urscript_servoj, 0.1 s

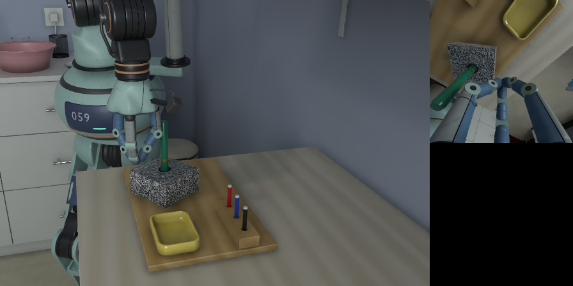R joints -32 35 97 -6 42 87, 429 284 115, 0 0 -100, 64 -77 0, 0, tips 0 -7 147, 7 4 147, -6 5 146. Torso joints 280. Base. Camera 1126 563 446, -91 -17 -38, -19 98 2
servoj([-0.5660, 0.6166, 1.6900, -0.1036, 0.7259, 1.5196])
rq_move(255)
set_thumb([0.000, -0.007, 0.147])
set_index([0.007, 0.004, 0.147])
set_middle([-0.006, 0.005, 0.146])
set_torso([0.280])
set_base([0.000, 0.000, 0.0000])

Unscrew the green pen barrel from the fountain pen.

servoj([-0.5454, 0.5717, 1.7779, -0.1063, 0.6862, 1.0675])
set_thumb([0.000, -0.004, 0.145])
set_index([0.001, 0.003, 0.145])
set_middle([-0.003, 0.001, 0.144])
set_base([0.000, 0.000, -0.0002])
